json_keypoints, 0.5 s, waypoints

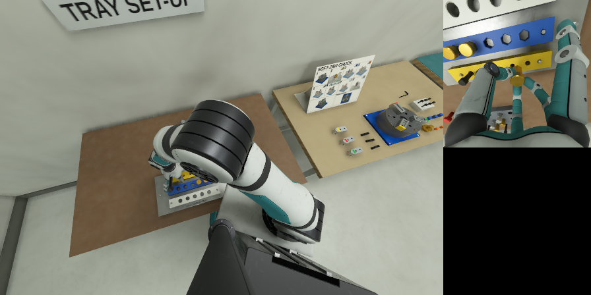R 113 486 96, 0 1 -100, 52 86 1, 21, tips 0 -17 145, 95 -31 143, 11 16 145, -11 15 146, -95 -31 143. Base. Head 18 66. Camera -3 209 875, 39 12 -91, 30 -95 0
{"arm": {"points": [112.2, 485.5, 216.2, 102.1, 468.6, 96.0, 123.3, 503.7, 96.3], "thumb": [0.0, -17.4, 145.0], "index": [94.8, -31.1, 142.7], "middle": [11.2, 15.6, 145.3], "ring": [-11.0, 15.3, 145.6], "little": [-94.6, -30.9, 142.7]}, "base": [0.0, 0.0, 0.000], "head": [0.307, 1.147]}

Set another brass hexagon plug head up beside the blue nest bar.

{"arm": {"points": [91.6, 408.7, 198.2, 88.2, 396.3, 78.2, 95.3, 421.3, 78.2], "thumb": [0.0, 2.5, 132.0], "index": [90.4, -29.4, 144.8], "middle": [-0.8, -0.2, 134.4], "ring": [0.9, -0.6, 133.7], "little": [-90.3, -28.9, 144.4]}, "base": [0.1, 0.0, 0.000], "head": [0.297, 1.143]}
